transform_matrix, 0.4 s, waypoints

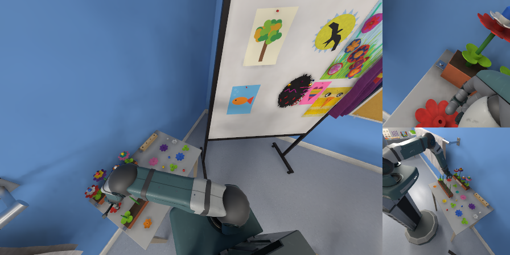R 333 552 28, -24 7 -97, 74 66 -14, 12, tips 17 28 106, 17 66 108, 7 43 74. Base. Camera 15 148 962, 64 -21 -74, -32 -95 0
matrix: -0.633 0.736 -0.241 0.333 0.745 0.664 0.068 0.552 0.210 -0.137 -0.968 0.028; gripper: 0.012; thumb: 0.017 0.028 0.106; index: 0.017 0.066 0.108; middle: 0.007 0.043 0.074
base: 0.000 0.000 0.000

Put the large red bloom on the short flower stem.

matrix: -0.633 0.736 -0.240 0.341 0.746 0.663 0.066 0.558 0.208 -0.138 -0.968 0.011; thumb: 0.017 0.028 0.107; middle: 0.007 0.044 0.073
